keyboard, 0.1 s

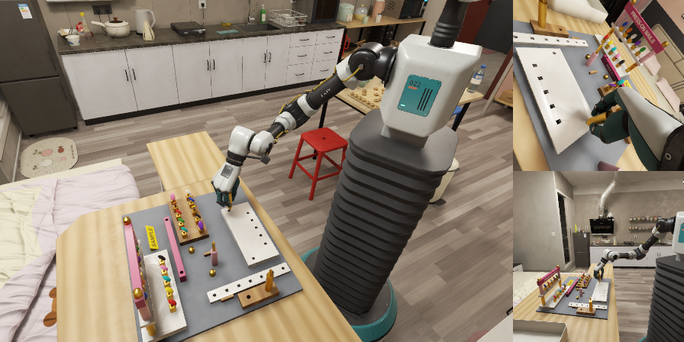R -61 722 744, 3 100 6, -54 7 -84, 12, tips 15 32 124, 24 58 125, 7 60 125, -10 43 56, -22 42 51. Base. Camera 801, 3 62 79, 100 -5 0

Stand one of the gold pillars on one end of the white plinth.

> f2 x12
